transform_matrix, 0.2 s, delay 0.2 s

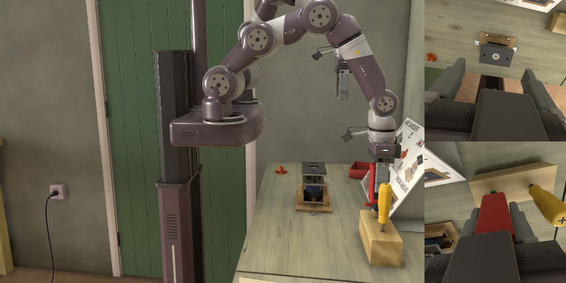R 488 -221 166, 0 0 -100, 1 -100 0, 46. L 409 62 381, 0 0 -100, 0 -100 0, 94. Base. Camera 288 -1278 518, -23 95 -22, 97 23 -3
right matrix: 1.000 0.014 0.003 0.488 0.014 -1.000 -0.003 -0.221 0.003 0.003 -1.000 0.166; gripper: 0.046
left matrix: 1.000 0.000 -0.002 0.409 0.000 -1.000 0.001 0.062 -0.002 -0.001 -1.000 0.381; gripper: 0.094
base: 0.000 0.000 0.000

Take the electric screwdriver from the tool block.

right matrix: 1.000 -0.024 0.005 0.489 -0.024 -1.000 -0.005 -0.221 0.005 0.005 -1.000 0.189; gripper: 0.036
left matrix: 0.995 -0.088 0.037 0.403 -0.087 -0.996 -0.034 0.065 0.039 0.030 -0.999 0.371; gripper: 0.058
